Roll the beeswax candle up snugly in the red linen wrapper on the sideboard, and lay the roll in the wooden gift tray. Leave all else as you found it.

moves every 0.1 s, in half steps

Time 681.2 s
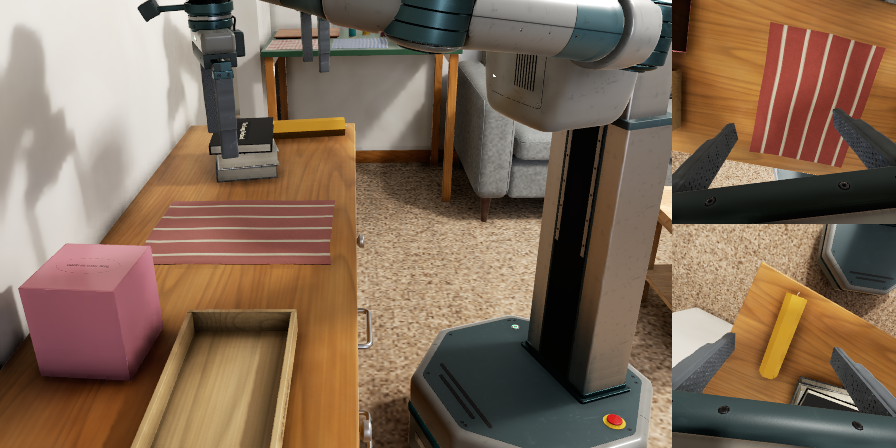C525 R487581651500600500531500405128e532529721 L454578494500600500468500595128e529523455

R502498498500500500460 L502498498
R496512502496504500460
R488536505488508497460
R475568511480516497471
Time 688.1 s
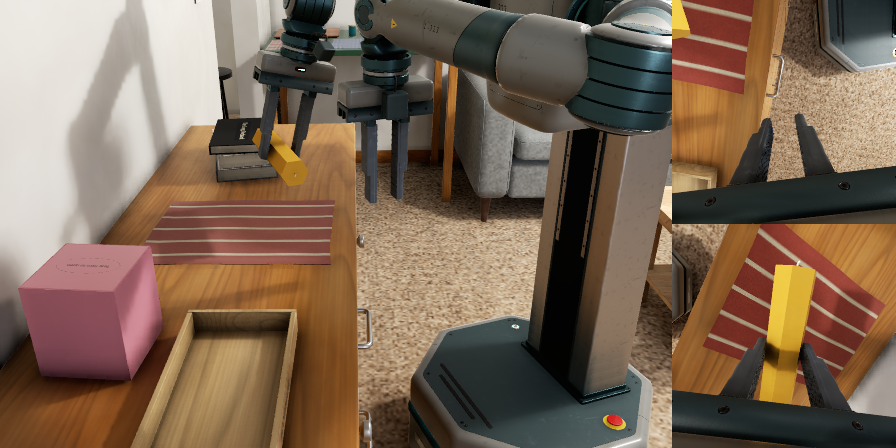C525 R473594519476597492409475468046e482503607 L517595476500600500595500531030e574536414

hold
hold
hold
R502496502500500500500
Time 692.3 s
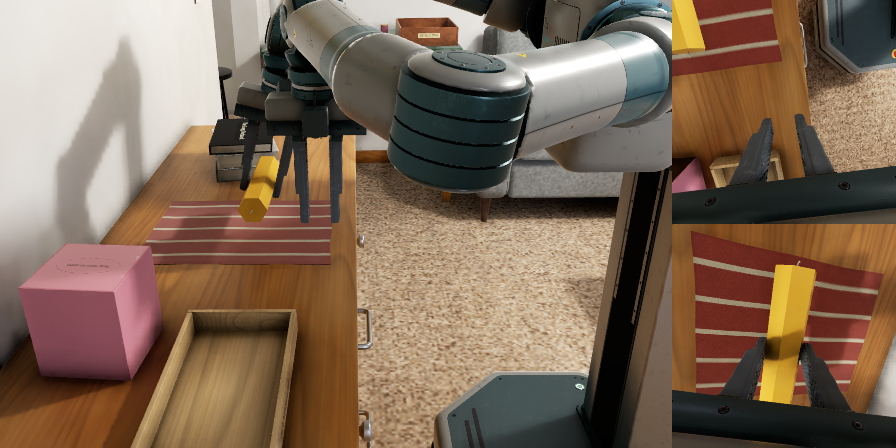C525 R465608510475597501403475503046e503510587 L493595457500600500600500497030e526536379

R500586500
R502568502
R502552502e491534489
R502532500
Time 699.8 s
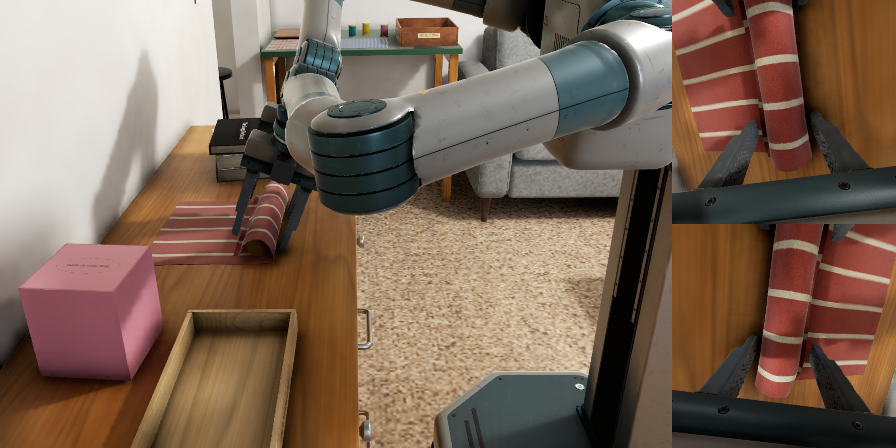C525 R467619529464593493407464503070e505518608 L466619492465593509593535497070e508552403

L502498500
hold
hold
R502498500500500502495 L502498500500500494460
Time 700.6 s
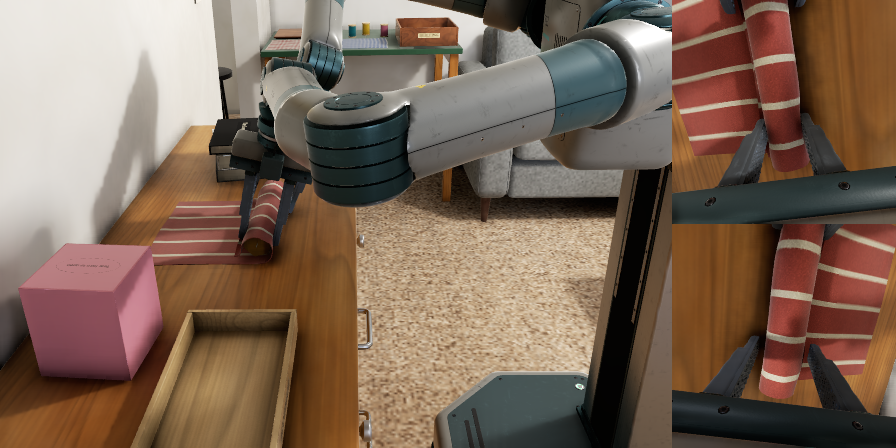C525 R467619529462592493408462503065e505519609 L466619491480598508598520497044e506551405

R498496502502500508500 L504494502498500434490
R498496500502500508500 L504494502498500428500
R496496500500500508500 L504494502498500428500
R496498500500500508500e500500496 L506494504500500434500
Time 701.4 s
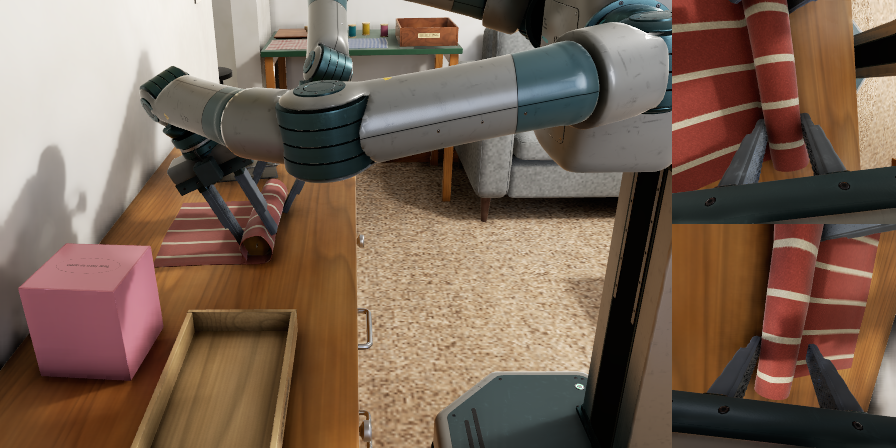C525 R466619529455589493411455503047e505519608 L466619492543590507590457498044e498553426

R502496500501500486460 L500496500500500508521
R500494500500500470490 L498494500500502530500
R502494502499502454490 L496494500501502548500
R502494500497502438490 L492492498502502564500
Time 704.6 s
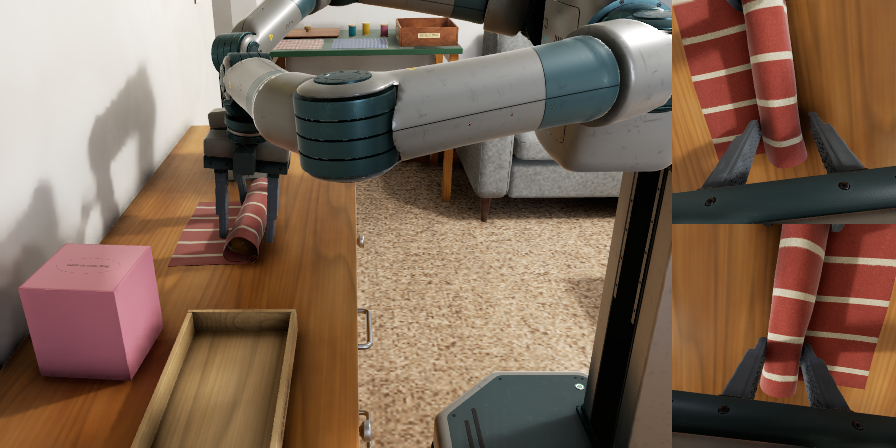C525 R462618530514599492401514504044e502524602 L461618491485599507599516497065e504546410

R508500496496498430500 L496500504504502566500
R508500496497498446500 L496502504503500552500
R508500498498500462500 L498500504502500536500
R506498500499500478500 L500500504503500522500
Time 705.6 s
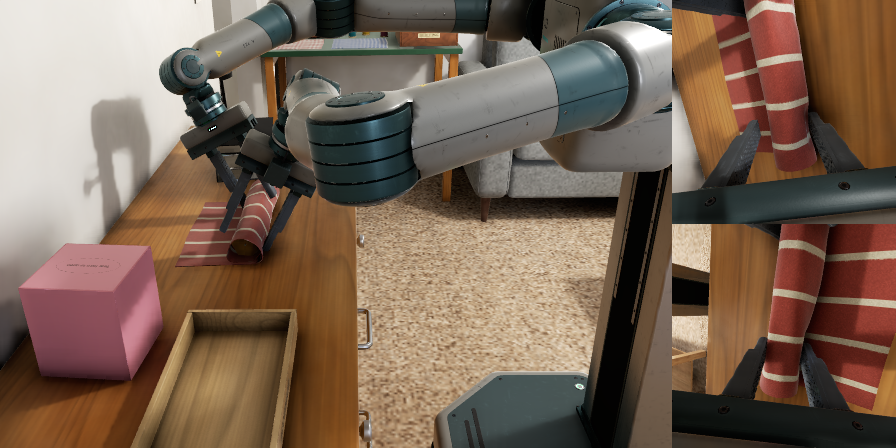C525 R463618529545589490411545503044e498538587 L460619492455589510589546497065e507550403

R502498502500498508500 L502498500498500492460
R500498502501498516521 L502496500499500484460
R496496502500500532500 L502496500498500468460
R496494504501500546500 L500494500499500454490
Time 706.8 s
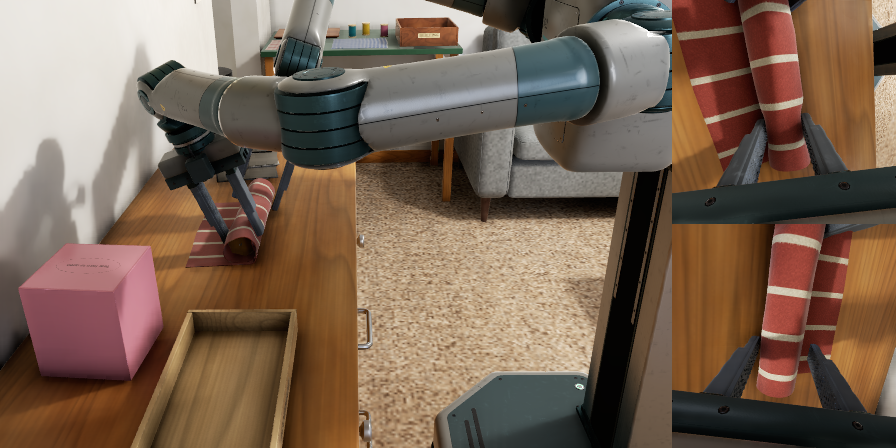C525 R460619529463593494407463503065e505514605 L460618492537593507593463497046e497549428

R498498498499500514460 L502496500499500488500
R500498500498500494460e498498492 L500496500500500506519
R500498500500502472490 L500494500502502528500
R500498500499502454490 L496494498501502546500
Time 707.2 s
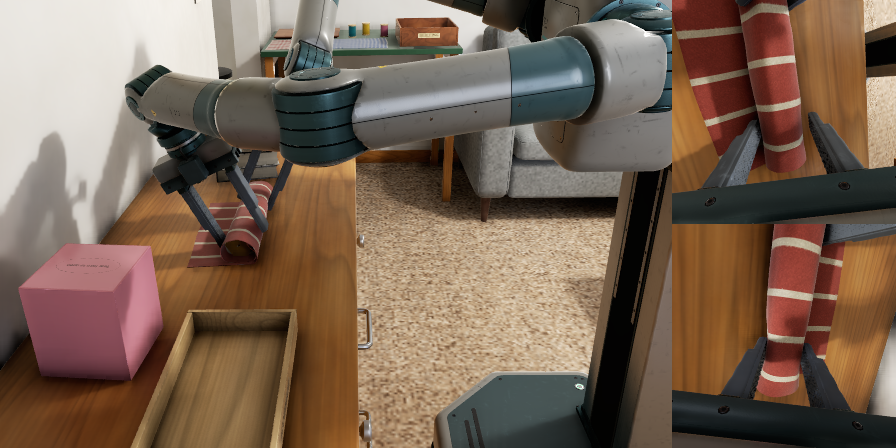C525 R460619529461592493408461503045e505514605 L460618492539592506592461498065e497550430

R502496500497502438490 L492494498502502564500
R502496498496500428490 L492492500504500574500
R506498498494500422500 L492496502504500580500e535476404
R508498496494498420500 L494498502506500580500
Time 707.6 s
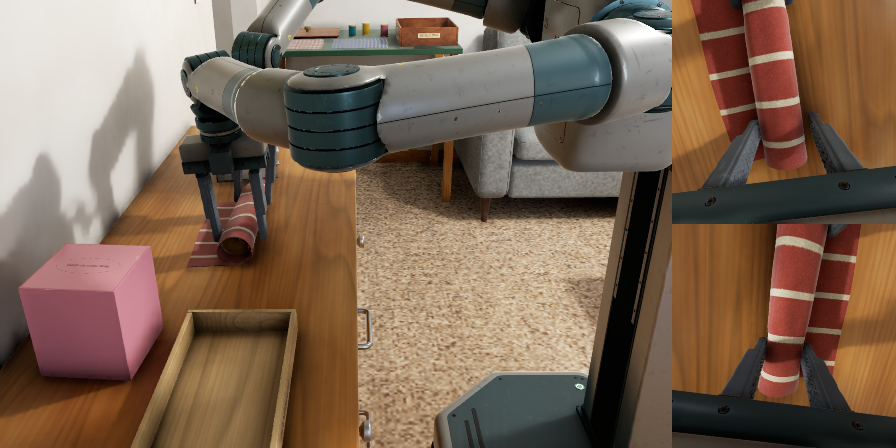C525 R459618530496600493400497504045e503519602 L459618491502600507600498497065e501545414

R508500496494498424500 L496500504506502574500
R508500496496498430500 L496500504504502566500
R508500496497498446500 L498500504503502552500
R508500498498498462500 L498500504504500536460
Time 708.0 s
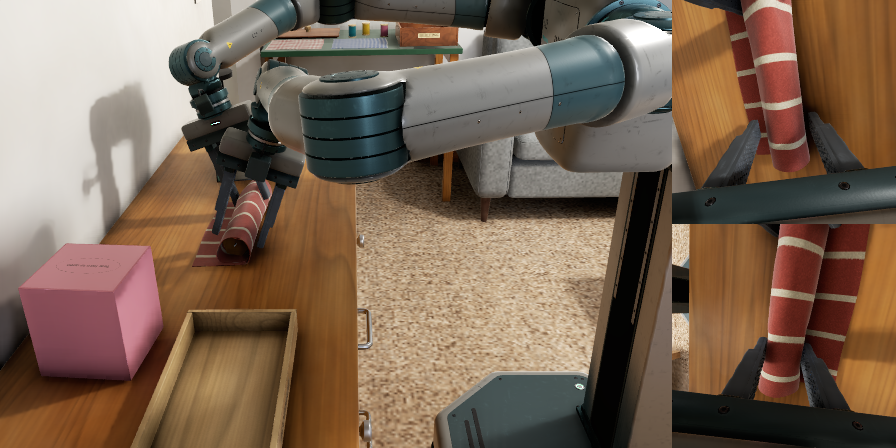C525 R460618529535593491407536503044e499533589 L457618492464593508593537497065e506546405

R506498500499500484500 L500500502503500516460
R504496502500500504521 L500498502500500496460
R500494502501498526500 L500498502499500474490
R496494504502498544500 L500496502498498456490
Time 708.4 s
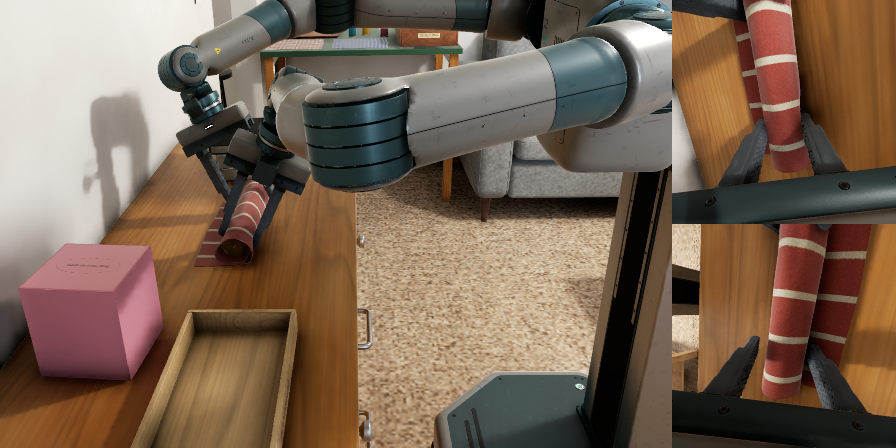C525 R460618529538592491408539503065e498535588 L457619492461592509592539497045e506546405

R494494504503500560500 L502496502497498438490
R494494504502500572500 L504496502496500428490
R494494502502500580500e533402564 L506496502496500420500
R494496500501498582500 L506496502497500418500
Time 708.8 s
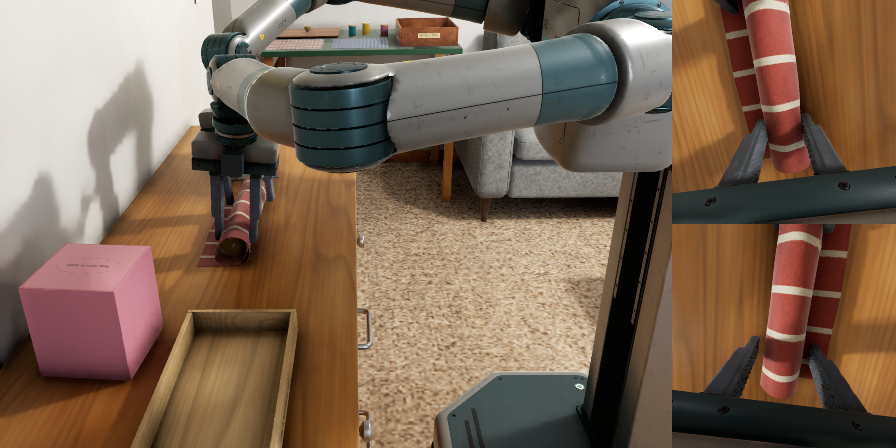C525 R458618530502600493400503504065e502521600 L457619491497600507600503497044e502545413

R496498498500498576500 L506496504498500424500
R500500496500498568500 L506496504500500432500
R500502496499498552500 L506498502499500448500
R500500496498498538500e500508506 L506498502500500462500
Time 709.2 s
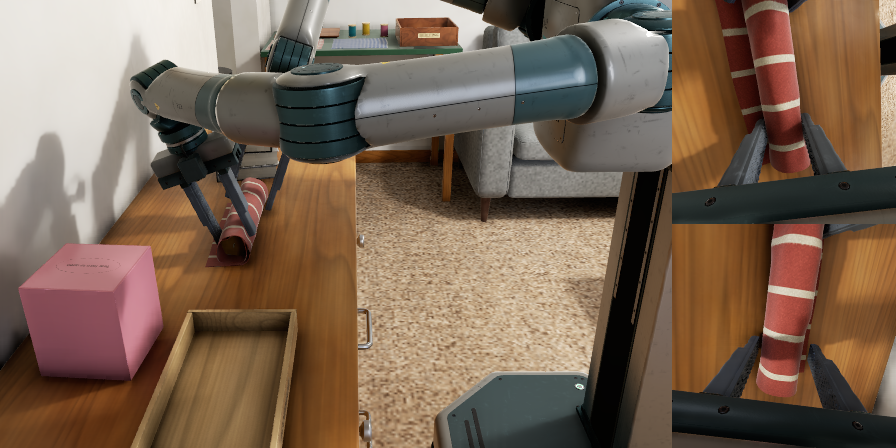C525 R457618529464593494407464503065e506510601 L457618492536593507593464497044e496549431

R498498498499500522500 L506498500499502478500
R500498500499500512500 L504496500
hold
hold
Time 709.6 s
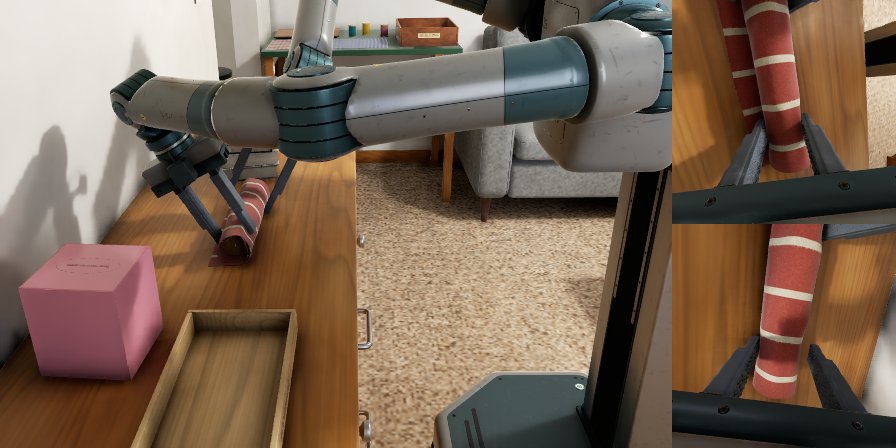C525 R457619529455589493411455503065e505512603 L458618492545589506589455497044e495550437

L502498500500500500500
hold
hold
R502498500500500492460 L500498500500500508500
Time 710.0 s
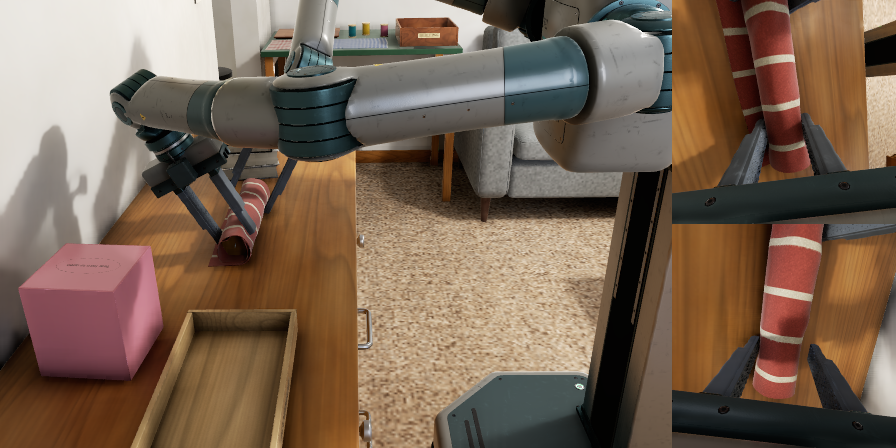C525 R457619529454589493411455503065e505512603 L458618492546589506589454497044e495550437

R502498500499500484460 L500496500501500518521e501486474
R500496500500500468460 L496494500502500532500
R500494500499502454490 L496492498503500548500
R502494500497502438490e484548493 L494492498503500562500
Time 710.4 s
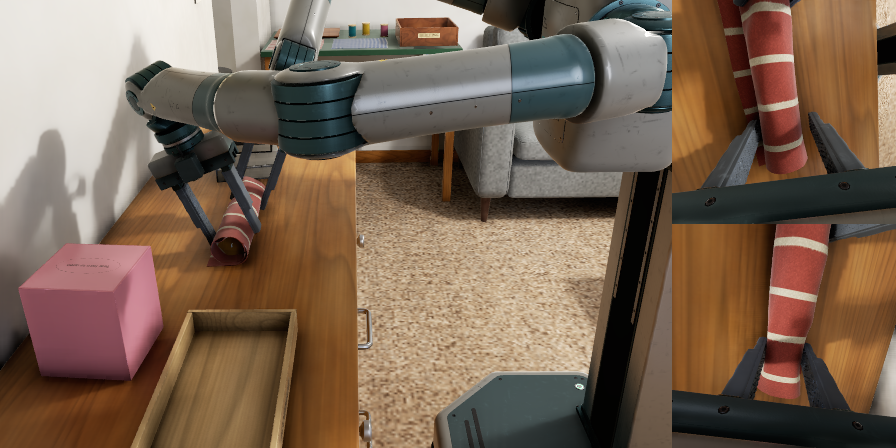C525 R457619530468594494405468503044e505511602 L457618492532594506595468497065e497547429

R504494498496500428490 L494494498504500572500
R506496496494500422500 L494494502504500578500
R508496496494498422500 L496498504506502578500
R508496494494498426500 L496500504506502572500
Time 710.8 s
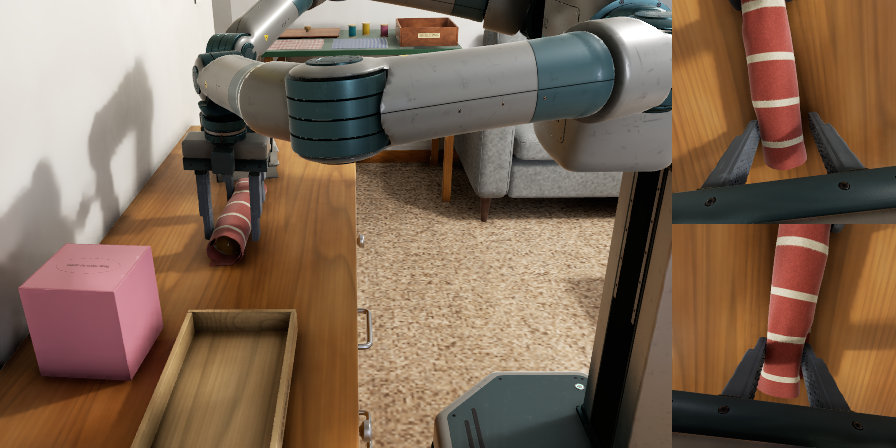C525 R456619530508599493400509504044e501523598 L455618491491599507600509497065e502543413

R508496496496498434500 L496500504504502566500
R506498496497498448500 L496500504505500552500e516510469
R506498498498500462500 L498500506504500538500
R504498500499500476500 L501500522501500520500
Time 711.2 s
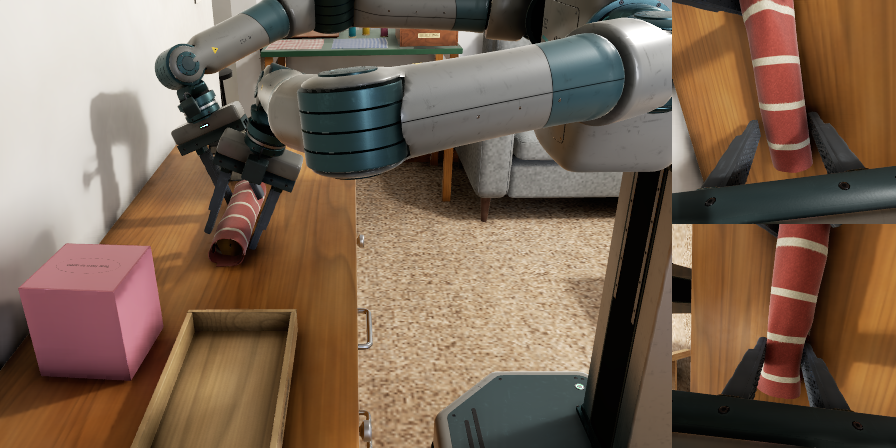C525 R457619529540591491409541503044e498536584 L454618492460591509591541497065e506544406

R504496502499500488521 L503500546496500506500
R496480504 L506502572490498493500
R483458509 L507502587489496489500
R479432521502500506500 L507502585489496487500
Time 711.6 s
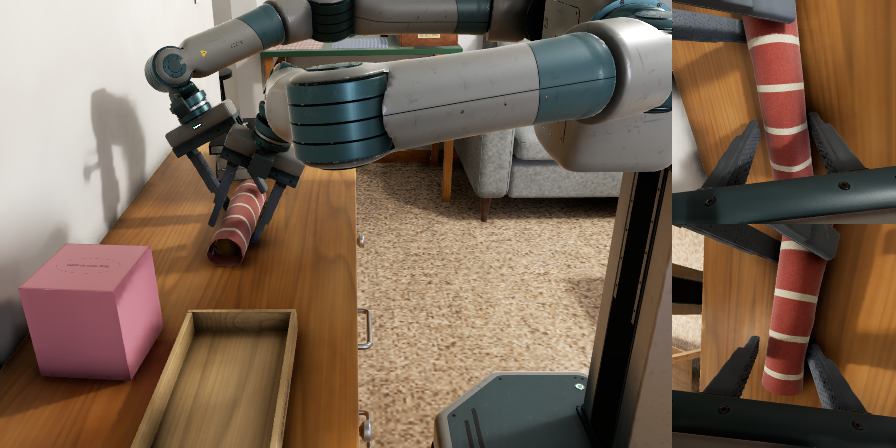C525 R456616529545589490411546503065e497538579 L454619501459591506591541497065e501544415

R482418535503500512500 L508500573491496489500
R501424552505498520500 L507498550
R522440565505498524500
R540456574506498528500 L503498512
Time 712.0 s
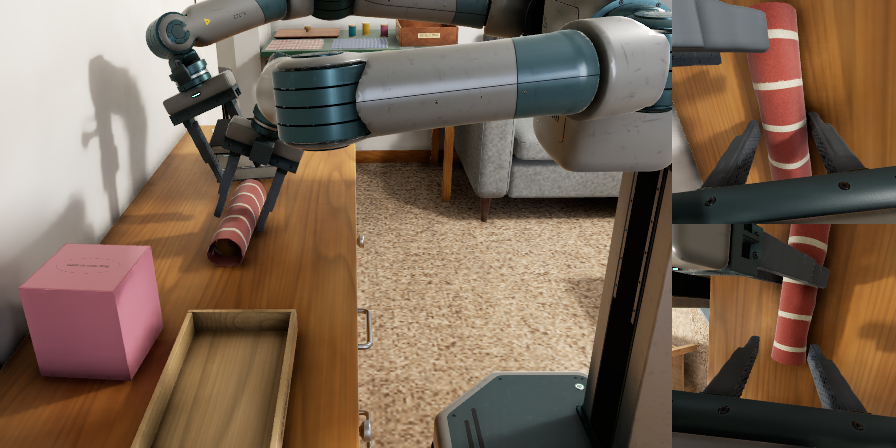C525 R455605536537593493407537503065e499527589 L455619510464593501593536497065e497544427

R554464583506500532500e548416639
R563466592508500536500
R569466596508498538500
R571466596508498540500
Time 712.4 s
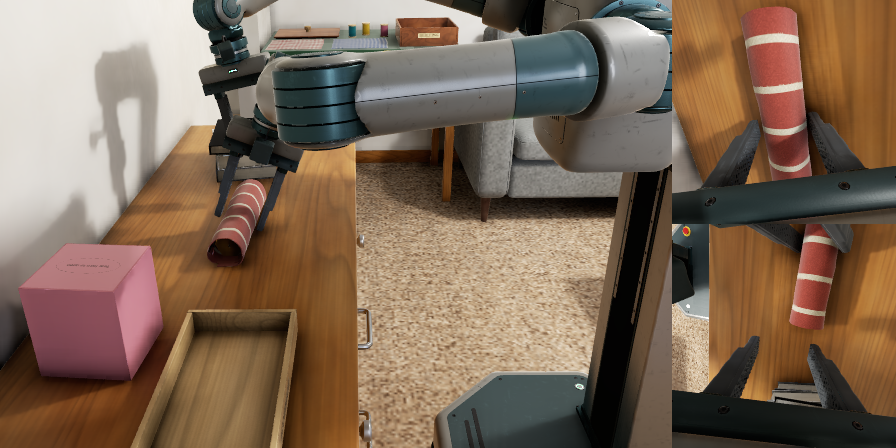C525 R463600550518598497402518504065e508513613 L455619511464593501593536497065e497544428

R562470582506498534500
R549476565505500526500
R532484540503500516500
L500498498500500498500
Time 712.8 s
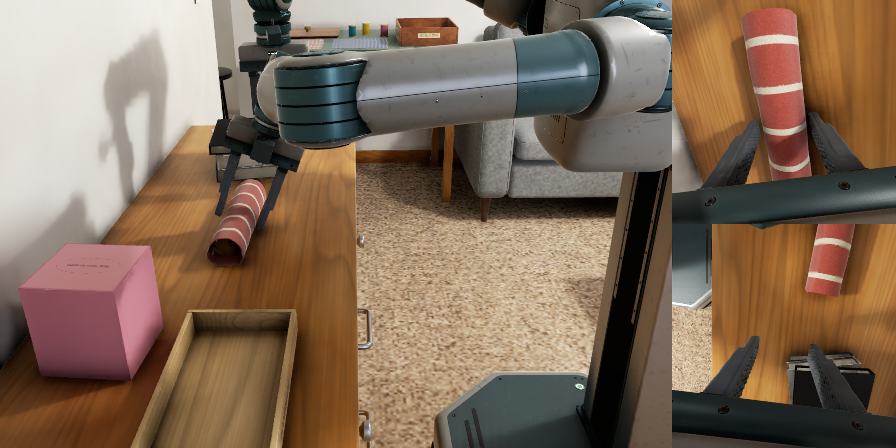C525 R472596562501600500400501503065e519505629 L455619511464593501593537497065e497544428

hold
R504498500 L502498498
hold
hold
hold
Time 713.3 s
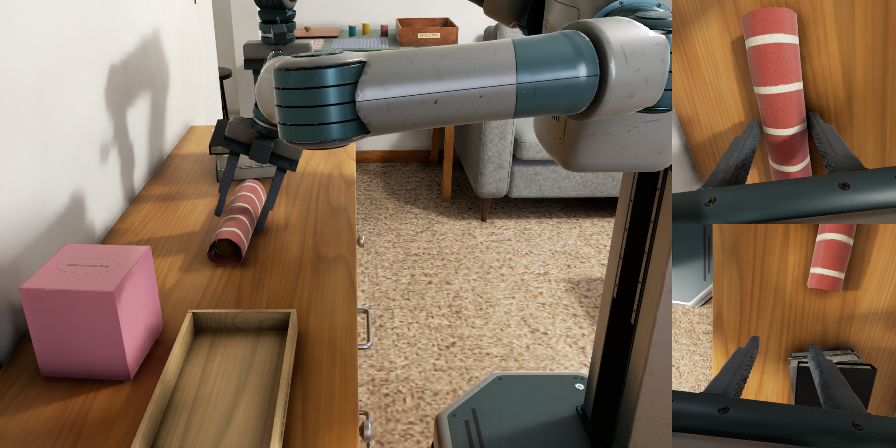C525 R472595563500600500400500503065e520505630 L455619511464593501593536497065e497544428

hold
R502498498 L502498496
hold
hold
R502498498
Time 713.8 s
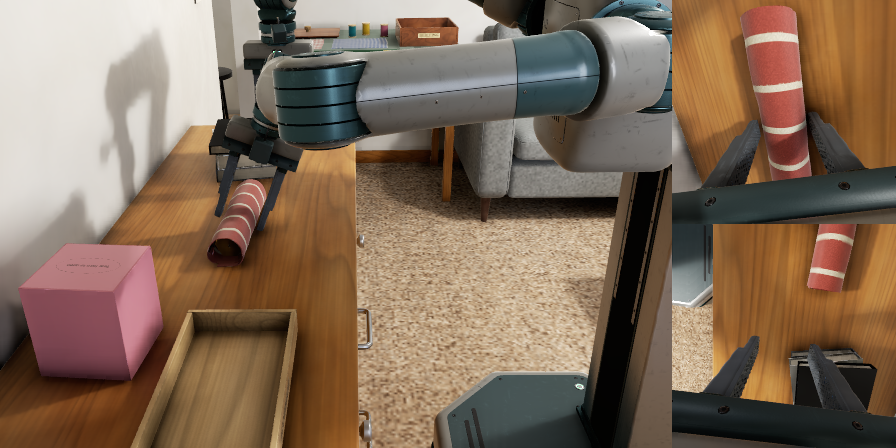C525 R472595563500600500400500503065e520505630 L455619510464593501593536497065e497544428

hold
hold
L500498500500500500460
L500498500500500500460
L502498500500500502460
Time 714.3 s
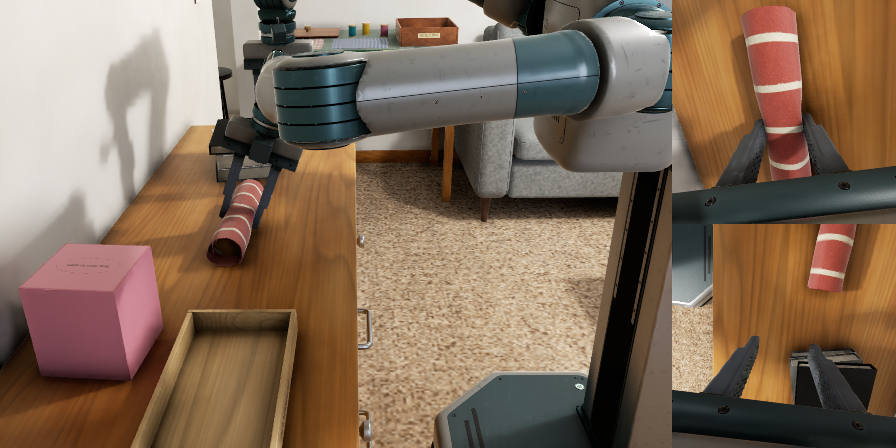C525 R472595563500600500400500503065e520505630 L455619511464593501593536497047e497544428

L502500498500500502490
L504492498500500500490e500494500
Re496500498 L510470497500500500490e500478500
L518444493e502462492
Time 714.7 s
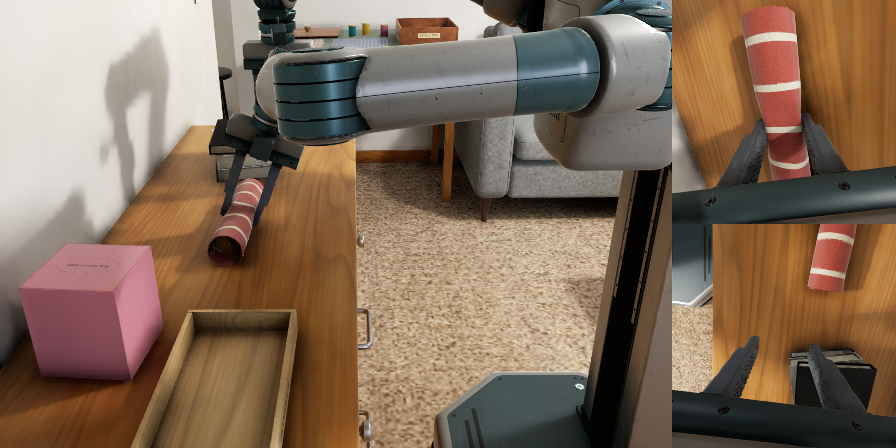C525 R472595563500600500400500503065e520504630 L456617510464593501593536497046e497543427

R502498498 L523418479
L524410457
L520422421
L512446390
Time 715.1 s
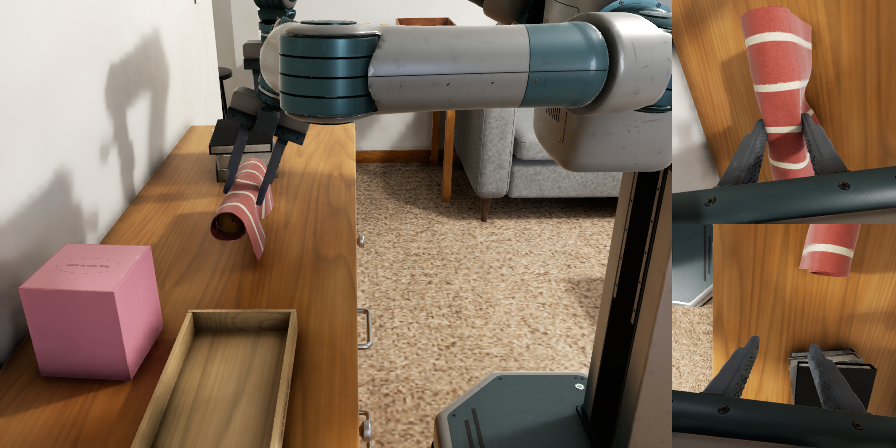C525 R472595563500600500400500503065e520505630 L459605503464593501593536497045e499535421

L505470368
L500484360e557498381
L500492358e565498379
L500494358e568502388
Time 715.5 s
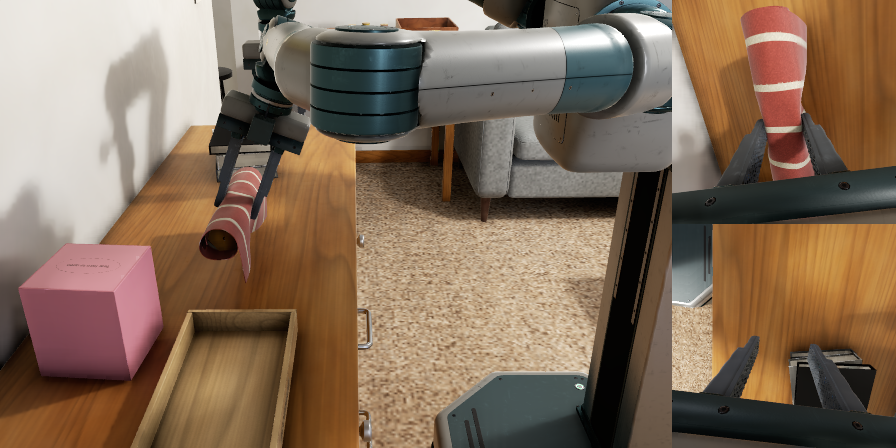C525 R472595563500600500400500503065e520505630 L459602481464593502593536497045e508534401

L502496356e574502392
L500496356500498500500
L500496356
L500494358
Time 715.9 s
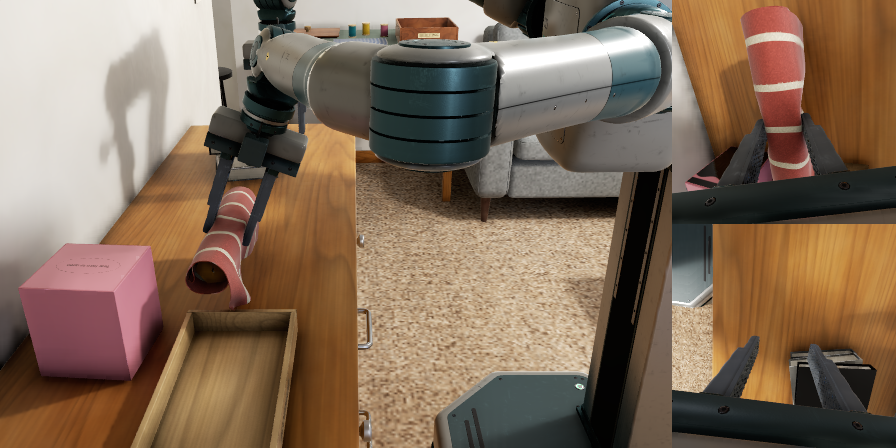C525 R472595563500600500400500503065e520505630 L459602457464593502593536497045e521534383

L500494358
L500494358e586508423
L500494358e584504433
L500494358e584502438
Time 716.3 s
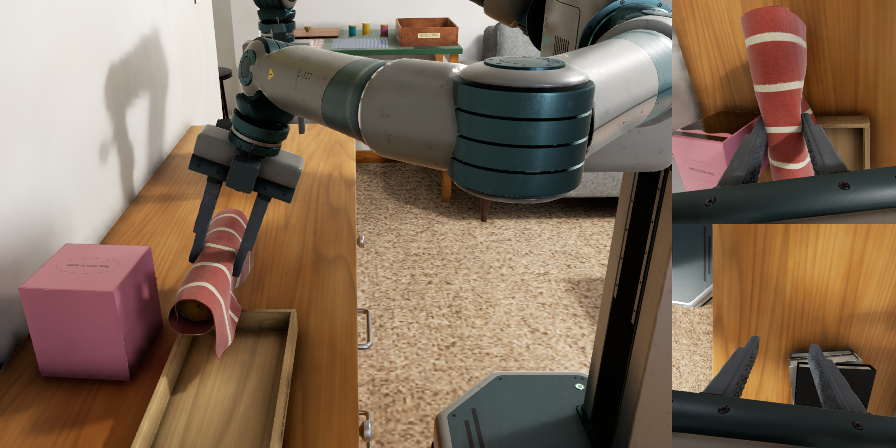C525 R472595562500600500400500503065e520505630 L459602434464593502593536497045e536536370

L500494358
L498492358
L498492358
L500494360
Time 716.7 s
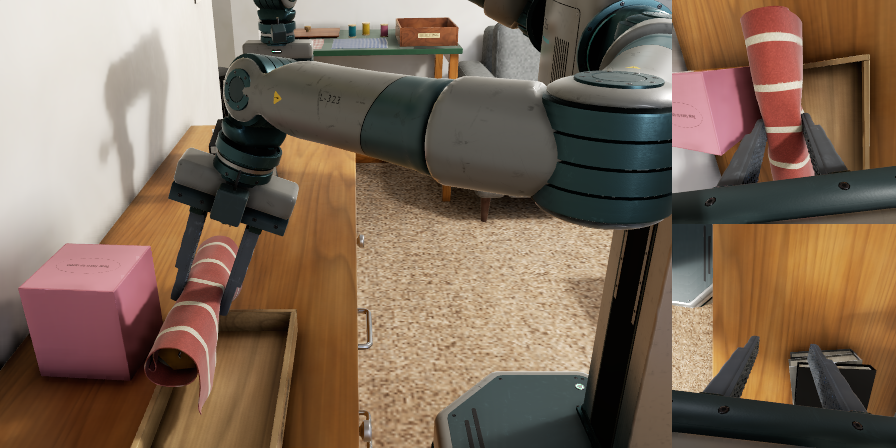C525 R472595562500600500400500503065e520505630 L458602411464593502593536497045e550537361

L499494366498498502500
L501496380
L499500406e533498486
L498502436e516496493
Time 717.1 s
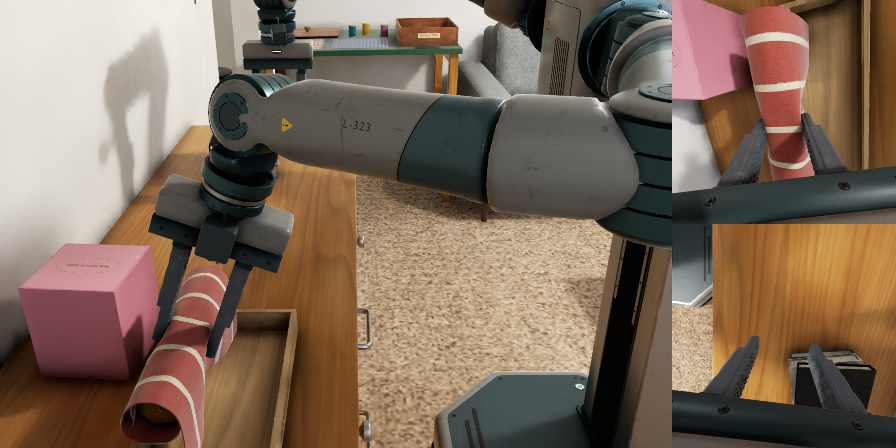C525 R472595562500600500400500503065e520505630 L458602392464593501593536498045e559539356

L498500464e504498498
hold
hold
hold
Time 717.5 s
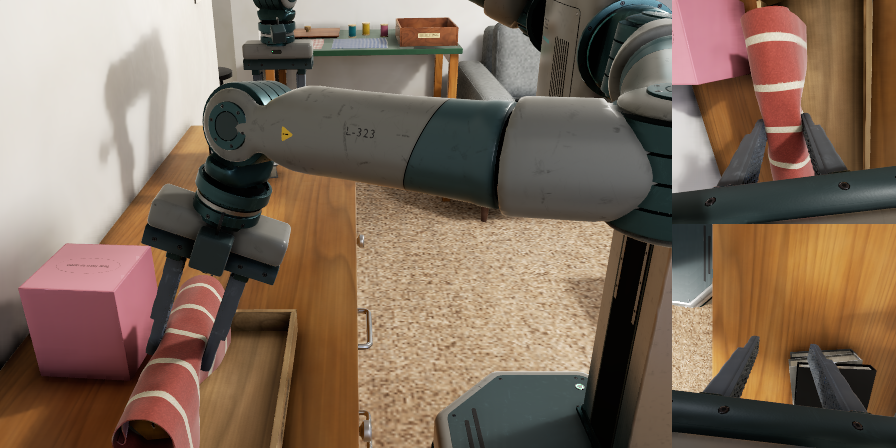C525 R472595562500600500400500503065e520505630 L457603389464593501593536498045e560538356

hold
hold
hold
L502494506
hold
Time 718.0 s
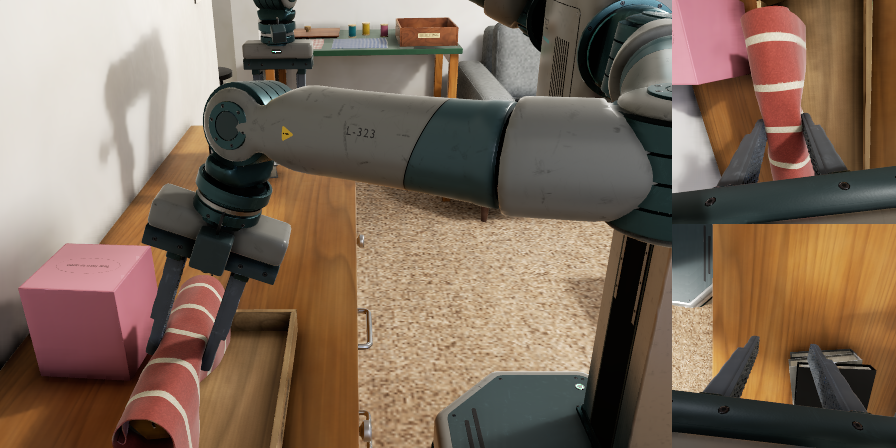C525 R472595562500600500400500503065e520505630 L457602389464593501593536498045e561538356

hold
hold
hold
L508514502500502500500
L514534501
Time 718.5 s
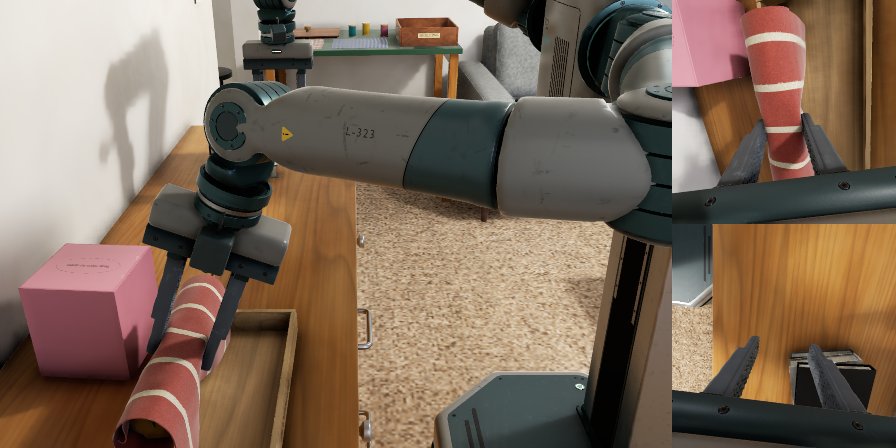C525 R472595562500600500400500503065e520505630 L458604390464593501593536498045e560538356

L526548501
L534552500
L540548500
L542544500
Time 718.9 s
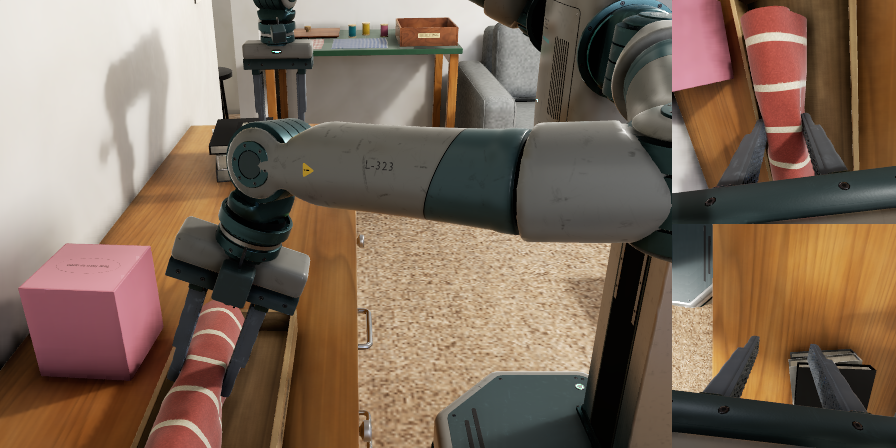C525 R472595562500600500400500503065e520505630 L463612390464593501593536497045e564541354

L536536500
L530530500502500498500
L520518501
hold
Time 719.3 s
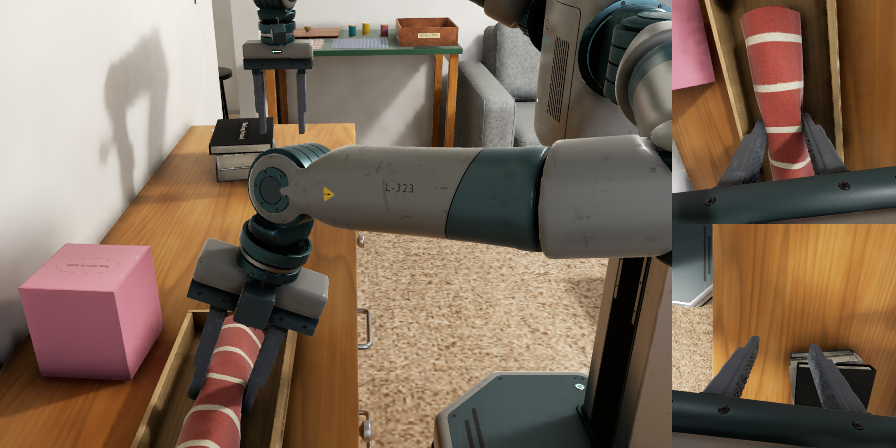C525 R472595562500600500400500503065e520505630 L466617389464593502593536497046e567543353

L508500502
hold
hold
hold
L502502500498500500519
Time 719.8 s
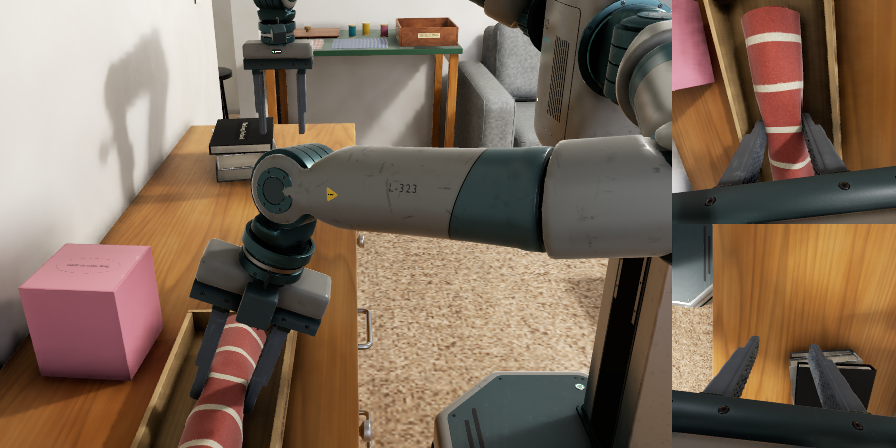C525 R472595562500600500400500503065e520505630 L467617389464593502593536498046e568543353

hold
hold
L502496502
L506486502
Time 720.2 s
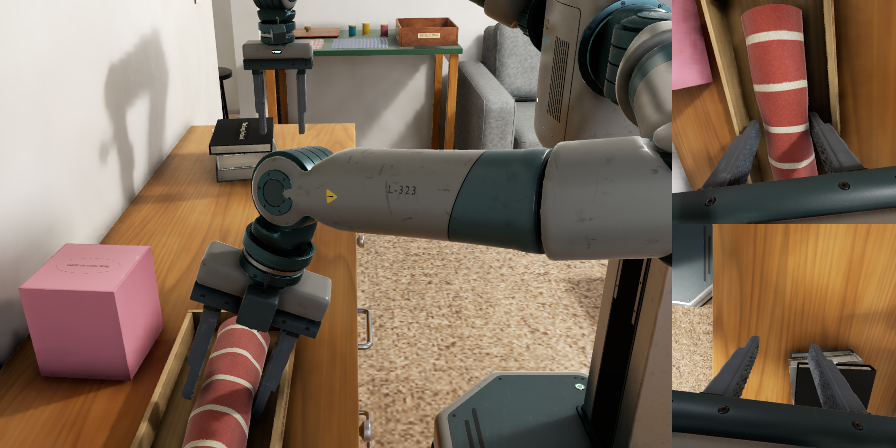C525 R472595562500600500400500503065e520505629 L467618389464593501593536497065e568543353

L514466503
L522444501
L528424500
L532412500
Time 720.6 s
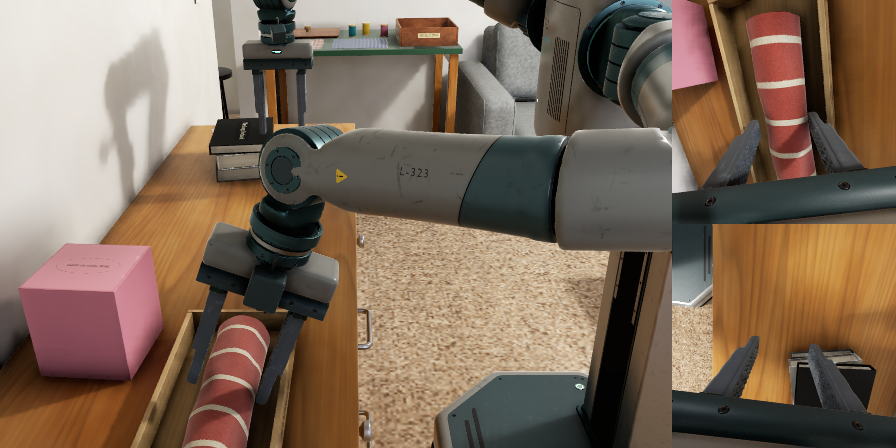C525 R472595562500600500400500503065e520505630 L470611389464593501593536497065e571542352

L532404500
L530398502500500498535
L530388502
L528382502
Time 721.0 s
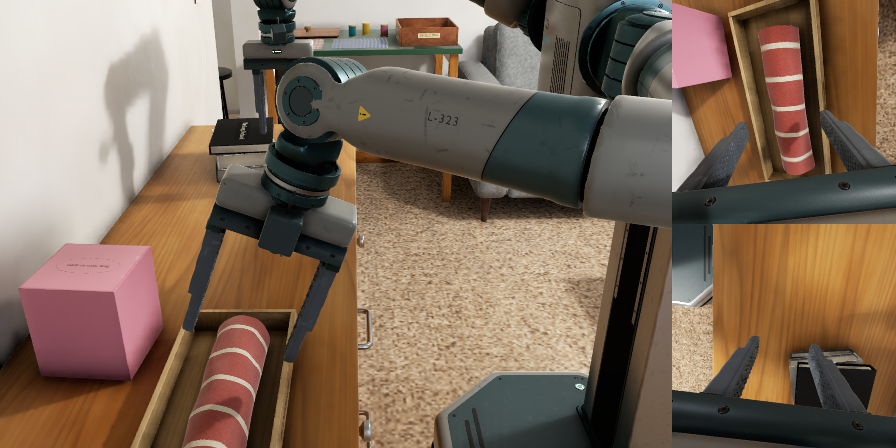C525 R472595562500600500400500503065e520505630 L474595389464593501593536497100e575539351

L528382502500500500500e502474502
L524396501e498476502
L518418501e498478502
L512444501
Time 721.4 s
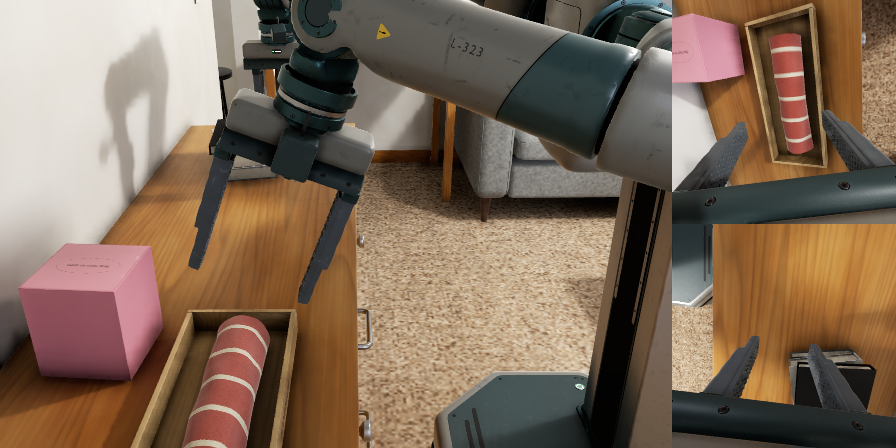C525 R472595562500600500400500503065e520505629 L478578389464593501593536497100e576536351

hold
hold
L504494502
hold
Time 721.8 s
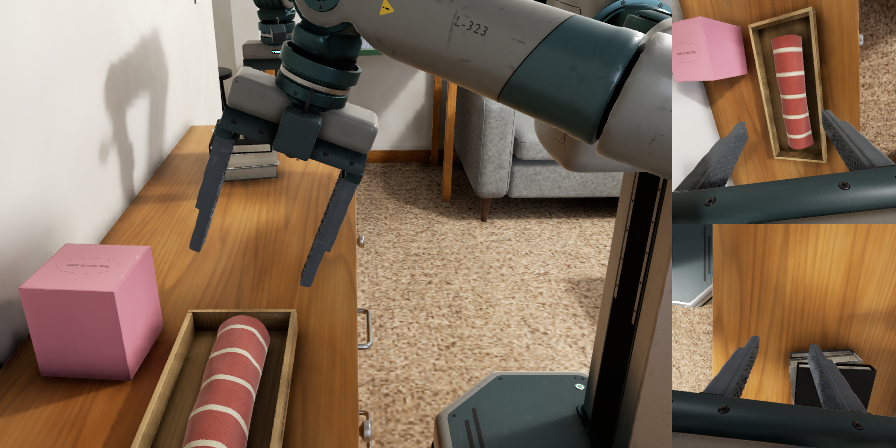C525 R472595562500600500400500503065e520505629 L478575389464593501593536497100e576535351

hold
hold
hold
hold
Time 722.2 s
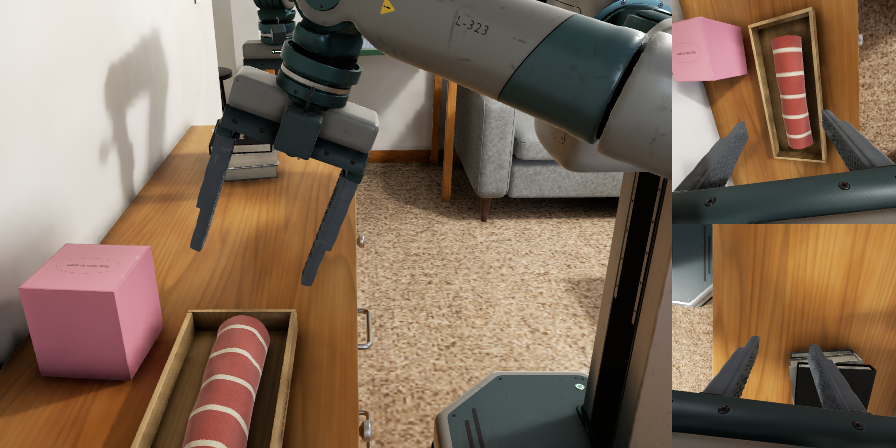C525 R472595562500600500400500503065e520505629 L479575389464593501593536497100e576535351

hold
hold
hold
hold
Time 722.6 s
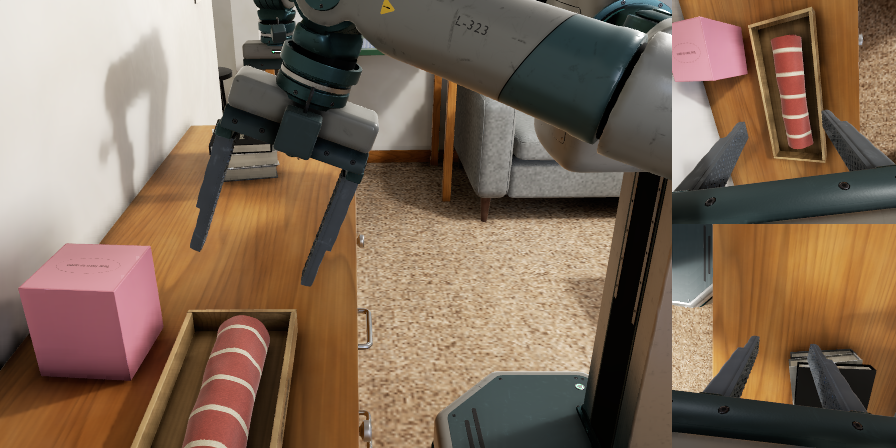C525 R472595562500600500400500503065e520505629 L479575389464593501593536497100e576535351

done
